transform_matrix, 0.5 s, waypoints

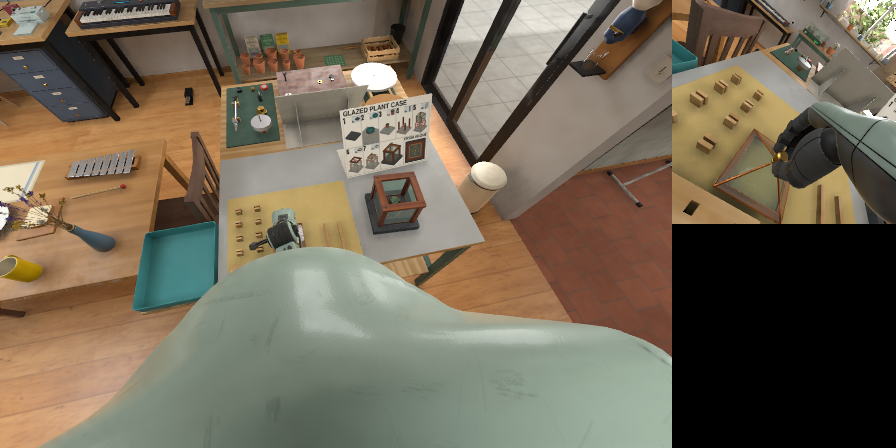R 534 82 88, 2 0 -100, 100 -2 2, 12, tips 20 40 148, 31 71 150, 8 71 150, -13 49 76. Camera 92 -15 934, 45 -11 -89, -23 -97 0
matrix: 0.023 0.999 0.022 0.534 1.000 -0.023 -0.001 0.082 -0.001 0.022 -1.000 0.088; gripper: 0.012; thumb: 0.020 0.040 0.148; index: 0.031 0.071 0.150; middle: 0.008 0.071 0.150; ring: -0.013 0.049 0.076

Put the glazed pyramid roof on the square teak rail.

matrix: 0.022 0.999 0.022 0.534 1.000 -0.022 -0.001 0.082 -0.001 0.022 -1.000 0.113; gripper: 0.000; thumb: 0.021 0.058 0.142; index: 0.029 0.063 0.147; middle: 0.008 0.063 0.147; ring: -0.013 0.050 0.070
